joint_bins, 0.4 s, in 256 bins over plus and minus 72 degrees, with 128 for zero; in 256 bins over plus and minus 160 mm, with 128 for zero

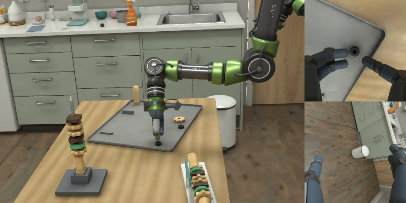R joints 6 -15 135 19 -97 30, 496 -231 240, 83 -12 -54, 38 -58 72, 126, tips 0 -75 146, 12 74 147, -12 74 147. L joints 39 3 90 -40 -97 -87, 343 526 32, 0 0 -100, -72 69 0, 23, tips 0 20 130, 12 -20 131, -12 -20 131. Torso joints 753. Base. Camera -695 1393 675, 72 -59 -35, -65 -76 -6

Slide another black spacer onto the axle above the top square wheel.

128 128 128 128 128 128 255 128 128 128 128 128 128 128 128 128 128 128 121 128 135 129 44 128 126 128 128 130 128 128 130 128 128 128 128 128
